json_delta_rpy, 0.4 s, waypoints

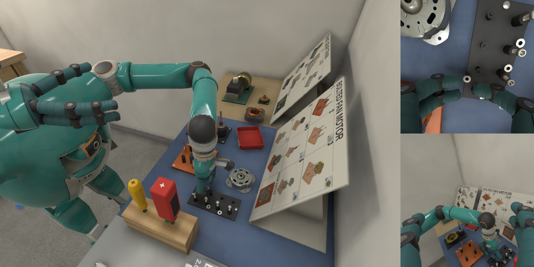R 386 -55 1213, 53 84 -9, 83 -54 -16, 126, tips 0 -75 146, 12 74 147, -12 74 147. L 526 72 821, -1 0 -100, 8 -100 0, 15, tips 0 16 130, 12 -15 130, -12 -16 131. Base. Camera 697 -286 1387, -33 68 -66, 92 39 -6

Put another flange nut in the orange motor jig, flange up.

{"right": {"position": {"x": 0.0, "y": 0.0, "z": -0.1}}, "left": {"position": {"x": 5.6, "y": 1.1, "z": -2.3}, "rotation": {"roll": 0.4, "pitch": -0.2, "yaw": -7.3}, "thumb": {"thumb_x": 0.0, "thumb_y": 0.6, "thumb_z": 0.9}, "index": {"index_x": 0.0, "index_y": -0.1, "index_z": -0.1}, "middle": {"middle_x": 0.0, "middle_y": 0.1, "middle_z": 0.1}}, "base": {"forward": 0.0, "left": 0.2, "turn_left": 0.0}}
